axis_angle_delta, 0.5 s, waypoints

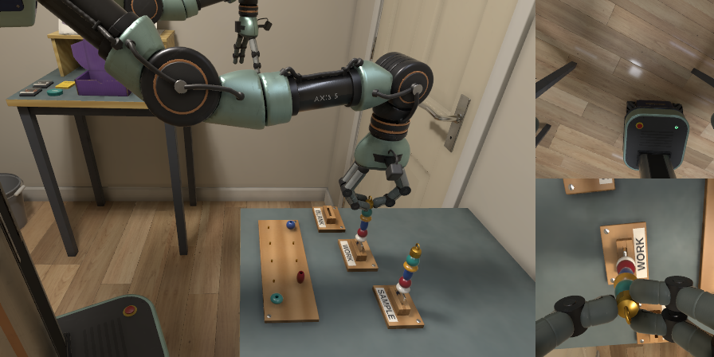R 580 -463 124, 0 0 -100, -89 45 0, 6, tips 0 -13 129, 12 11 130, -12 10 130. L 657 237 208, 0 0 -100, 0 -100 0, 126, tips 0 75 145, 12 -74 147, -12 -74 147. Base. Camera 154 -836 502, 42 74 -52, 88 -46 4

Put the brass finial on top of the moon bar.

right position: -0.1 -0.1 0.0; rotation: 0.00 0.00 -1.00 47.3; gripper: 0.0; thumb: 0.0 0.6 -0.3; index: 0.0 -0.9 -0.5; middle: 0.0 -0.7 -0.3
left position: 0.0 0.0 0.0; rotation: 0.70 0.71 0.02 0.1
base: 0.0 0.0 0.0
